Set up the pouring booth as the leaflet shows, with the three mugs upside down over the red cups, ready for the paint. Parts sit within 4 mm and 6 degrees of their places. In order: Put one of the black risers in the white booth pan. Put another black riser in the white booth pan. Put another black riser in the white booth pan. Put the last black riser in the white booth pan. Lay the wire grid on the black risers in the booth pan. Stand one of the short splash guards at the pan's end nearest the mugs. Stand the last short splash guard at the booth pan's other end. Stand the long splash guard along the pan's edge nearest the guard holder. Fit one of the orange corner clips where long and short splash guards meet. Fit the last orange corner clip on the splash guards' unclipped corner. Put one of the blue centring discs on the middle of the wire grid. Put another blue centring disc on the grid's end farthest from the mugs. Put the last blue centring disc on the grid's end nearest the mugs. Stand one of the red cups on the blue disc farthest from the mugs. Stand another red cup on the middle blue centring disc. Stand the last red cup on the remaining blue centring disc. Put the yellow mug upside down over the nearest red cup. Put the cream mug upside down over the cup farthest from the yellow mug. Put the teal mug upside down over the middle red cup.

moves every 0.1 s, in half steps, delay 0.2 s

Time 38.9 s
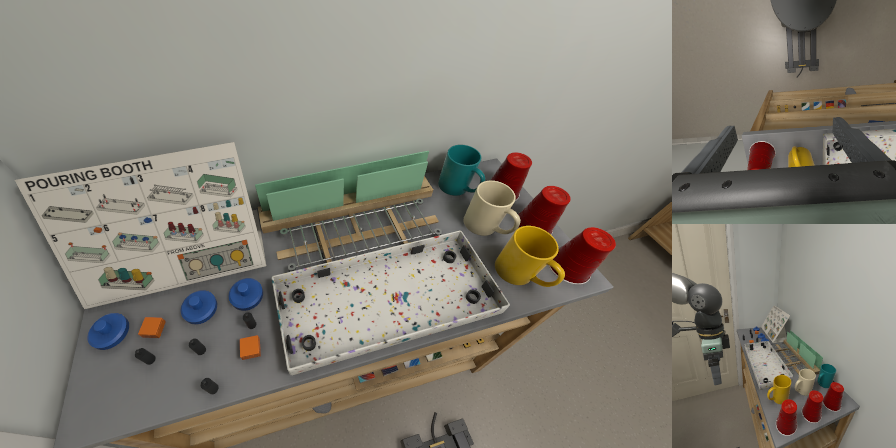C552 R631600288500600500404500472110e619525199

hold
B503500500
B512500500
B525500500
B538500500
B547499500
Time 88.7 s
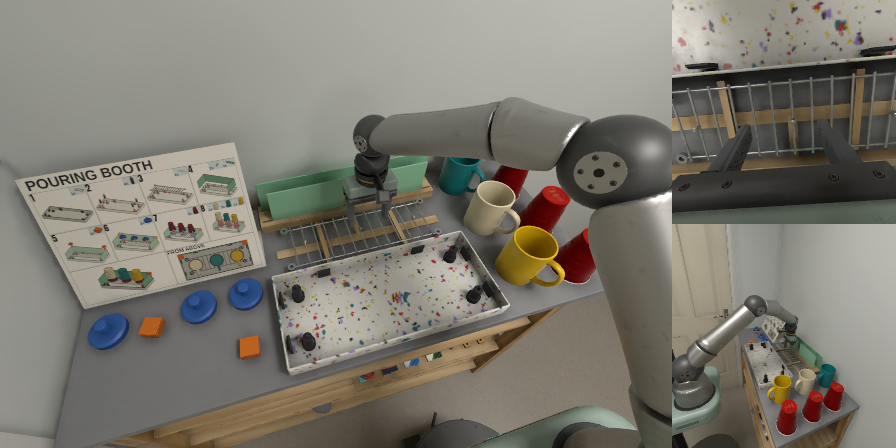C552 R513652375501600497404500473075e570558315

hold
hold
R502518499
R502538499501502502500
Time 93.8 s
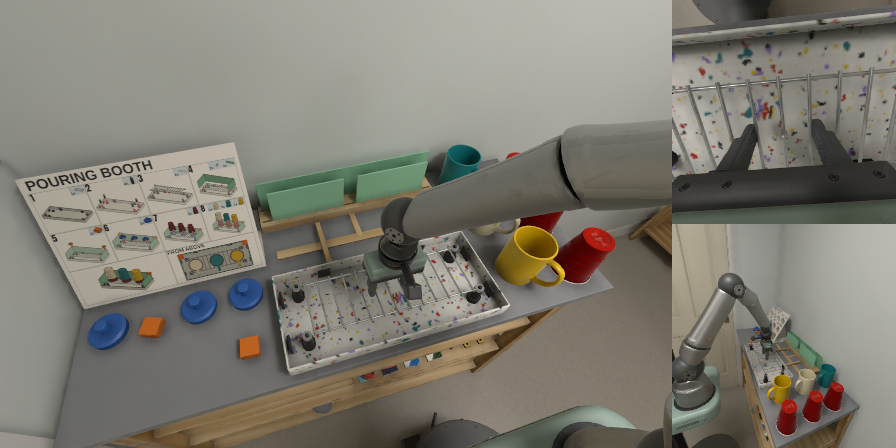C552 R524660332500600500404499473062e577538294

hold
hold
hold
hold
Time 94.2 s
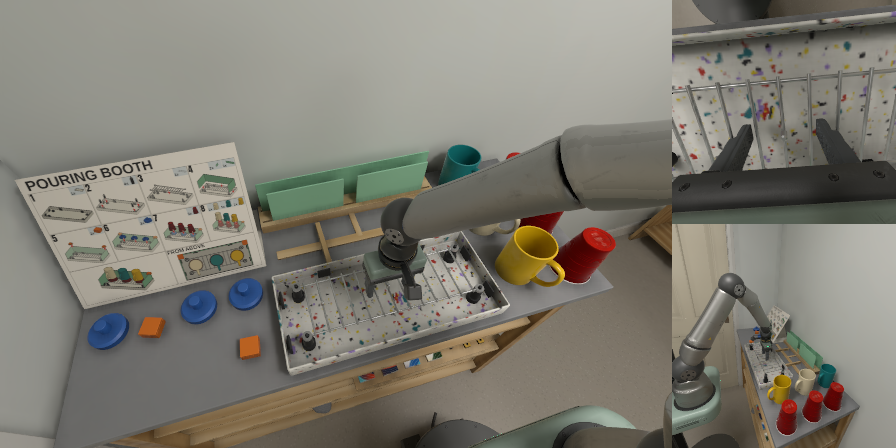C552 R524660332499600500404499473072e577538294

hold
R499474503
R500450512
R499452533500508500500
R498468558499520498500
R498478562499530498500
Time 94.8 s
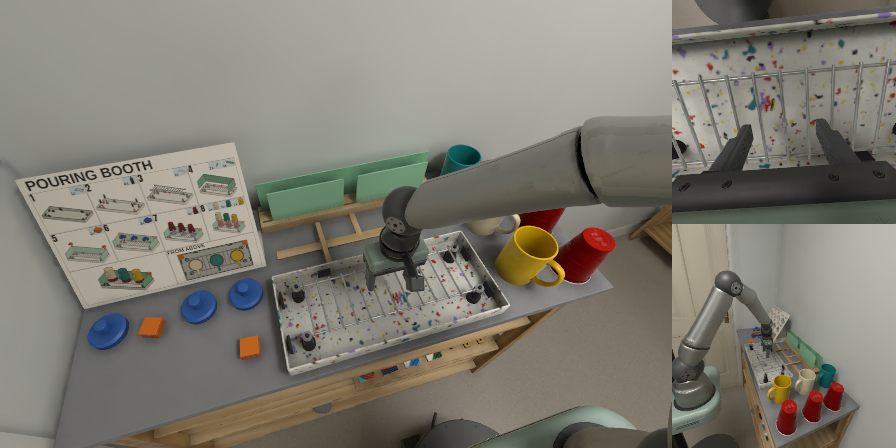C552 R524652335499600500403499476072e579536291

R498482558500534500491
R499486555500536500500
R499486555500538500493
R499486555500538500500
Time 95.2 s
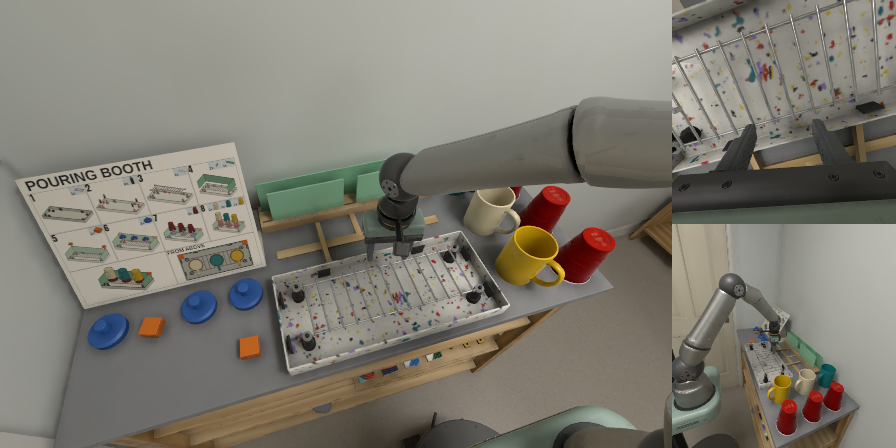C552 R524648348500600499400500500063e577539296

R499486555500536500492
R497488556502536499500
R497486556503538501493
R499486555501538502500
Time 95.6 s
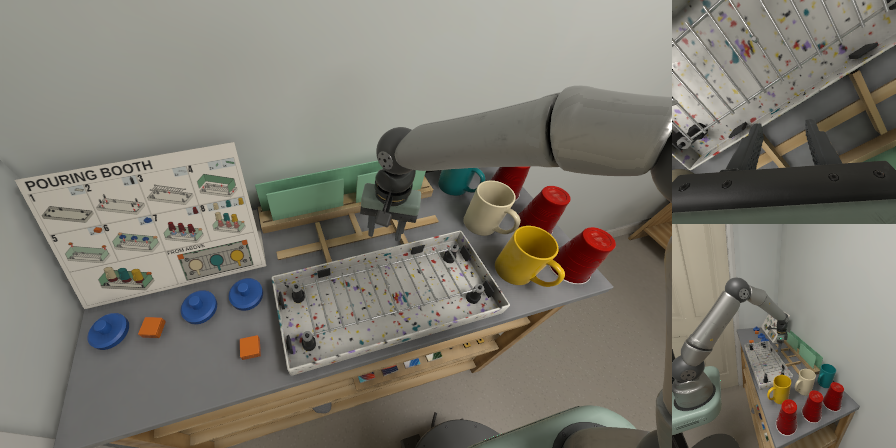C552 R523645361500600500404500529048e575542300

R499486555500536500493
R499488555500536500500
R499486555500536500492
R500486557500536500500
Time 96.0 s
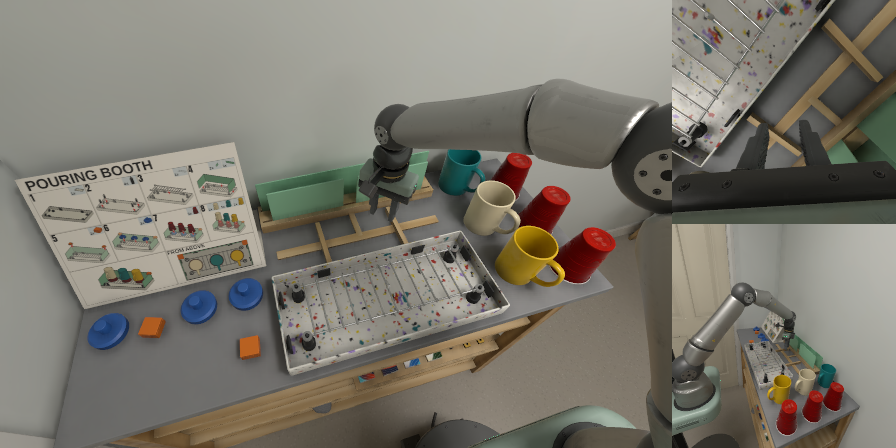C552 R523642373500600500416500555034e572547305

R499488555500538500494
R499486555502538499500
R499486555502536499500
R496486554500536500500
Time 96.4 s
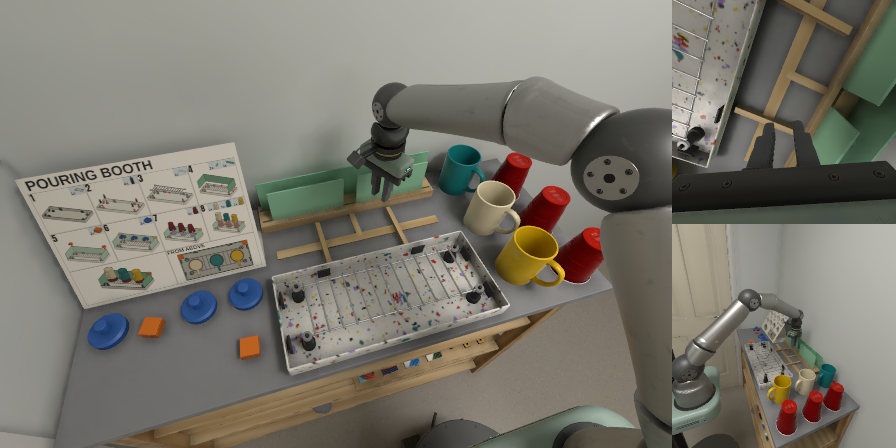C552 R523638385500600500435500576020e568554311

R499488555500536500500
R500488554500536500500
R497488549500532500500
R498490539500526500500
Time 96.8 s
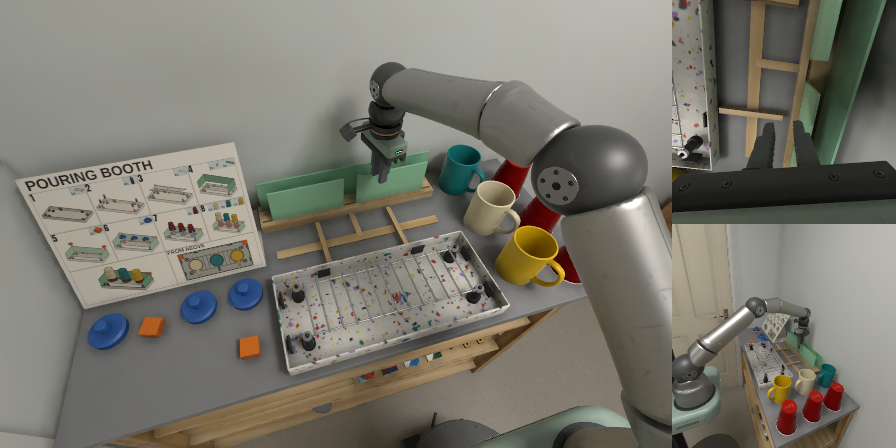C552 R522635397500600499459501591020e564564318

R498494527501518502500
R501496516503510501500
hold
R500500500500500500500
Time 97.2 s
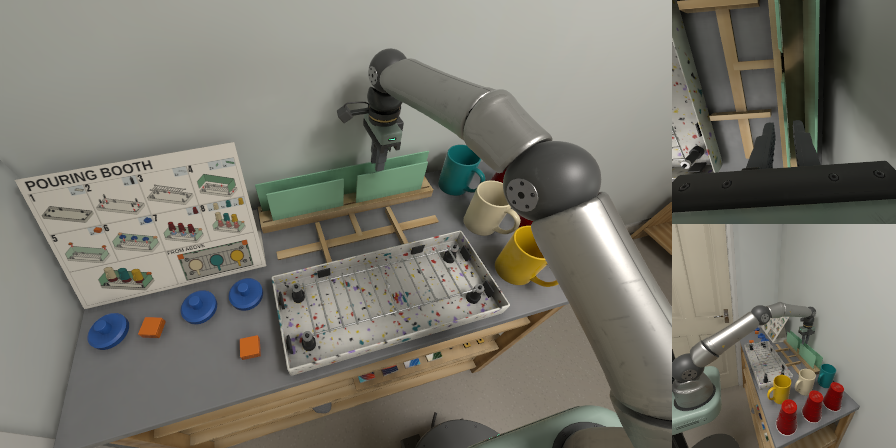C552 R522634403500600500473500596020e563571323

hold
hold
R522508505
R545516512
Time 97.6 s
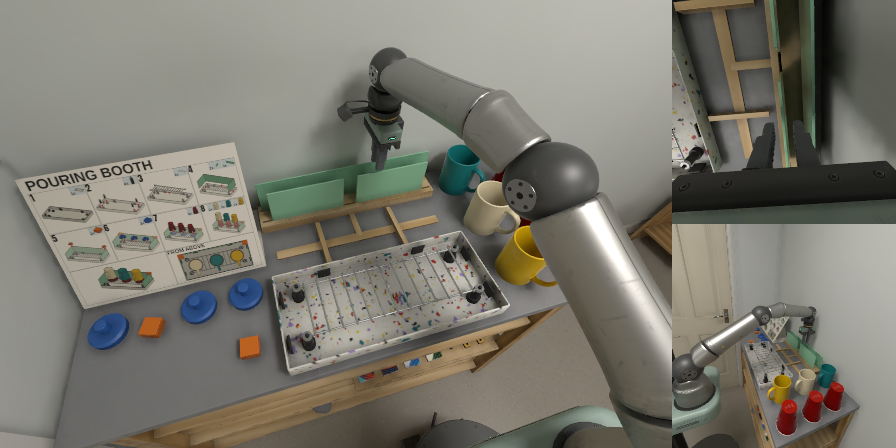C552 R522634403500600500473500596020e563571323

R552526515
R543532513
R526536508
R511536503e510506508
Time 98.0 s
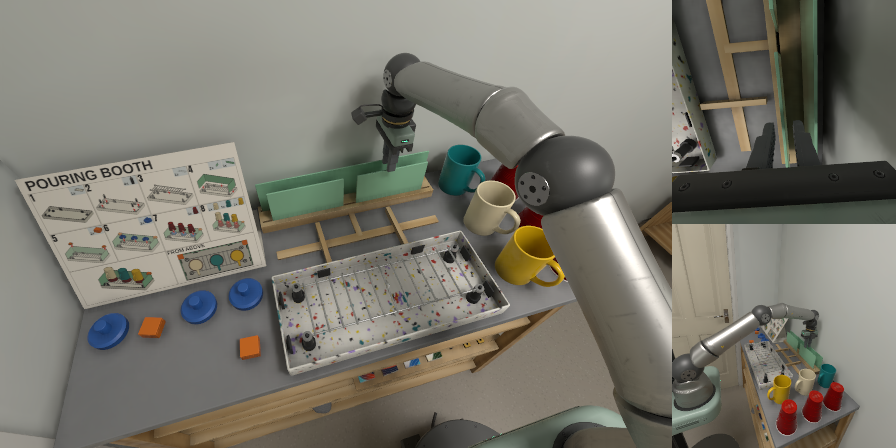C552 R531639406500600500473500596020e567570324

R500532500
R500524500
R500512500
hold
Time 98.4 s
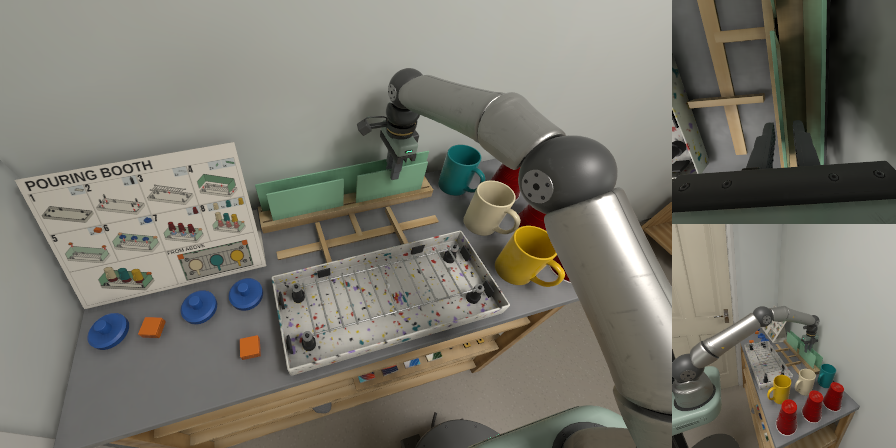C552 R533646407500600500473500596020e569571325

hold
R500500500500500500493
hold
R500500500500500500495
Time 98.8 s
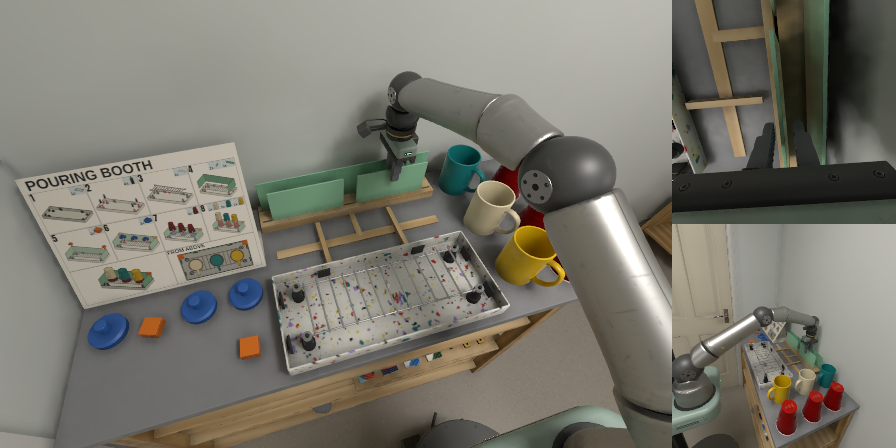C552 R533646406500600500473500596013e569571325

hold
R500500500500500500497
hold
hold
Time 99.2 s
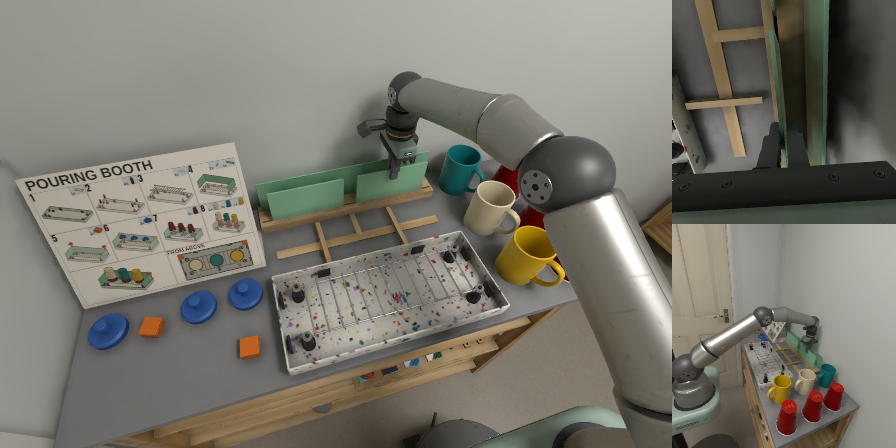C552 R533646406500600500473500596003e569571325

hold
R500486500
R502468499
R506452491
R513446483500498500500
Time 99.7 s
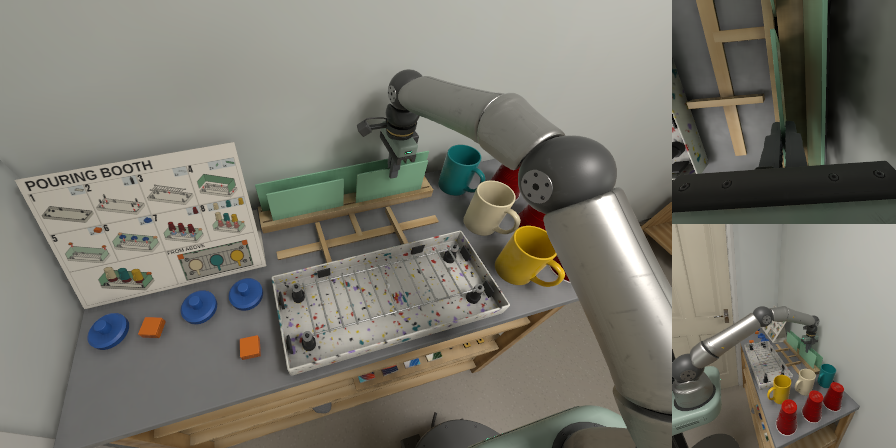C552 R533643406500600500473500596003e569570325

R526454465499486498500
R536468455499474498500
R541478452500468500500
R539484453500464500500
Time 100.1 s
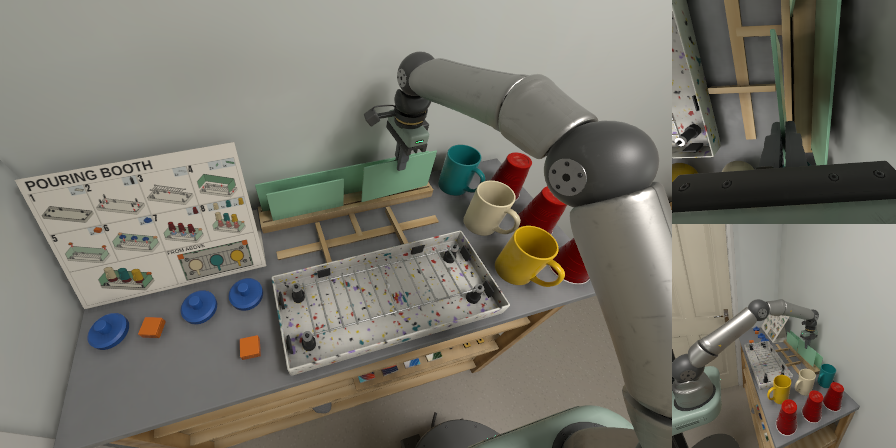C552 R538634400500600500463500593003e573559318

R536488452500464500500
R538490451499464498500
R538492451497464499500
R539492453498464501500
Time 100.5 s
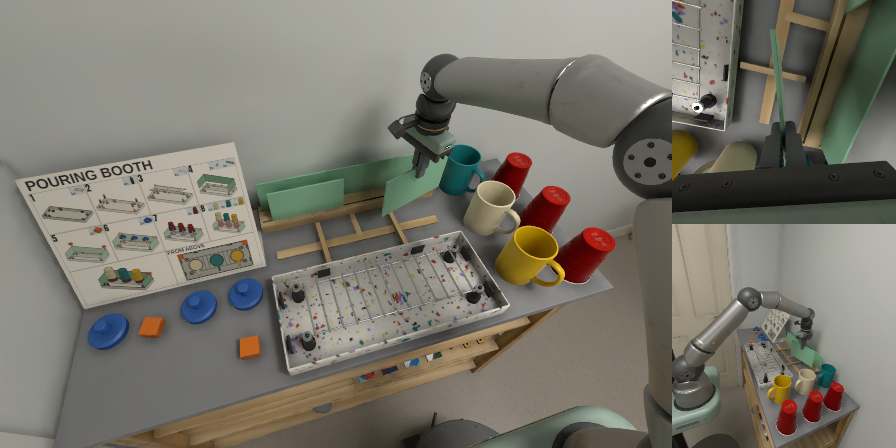C552 R547631389500600500439500579003e580547309

R539492453500464500500
R538492451500464500500
R538492451499464498500
R539492453499464498500
